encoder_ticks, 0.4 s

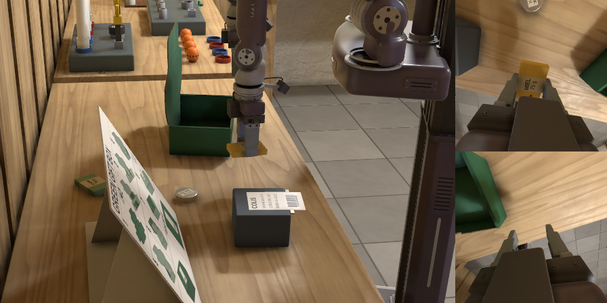R joints 3 39 12 110 0 19 -8, 423 -205 934, -2 0 -100, 11 -99 0, 60. L joints 16 35 21 123 -21 1 29, 331 269 903, -1 1 -100, 42 -91 -1, 51. Torso joints 785. Base. Camera 158 1744 1568, 13 -90 -42, -99 -16 2
2077,2493,2188,3299,2043,2268,1952,60,2233,2449,2290,3444,1812,2060,2380,51,785,0,0,2048

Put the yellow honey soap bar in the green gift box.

2077,2493,2187,3300,2043,2268,1952,60,2079,2543,2049,3472,2038,2184,2255,46,785,0,0,2048
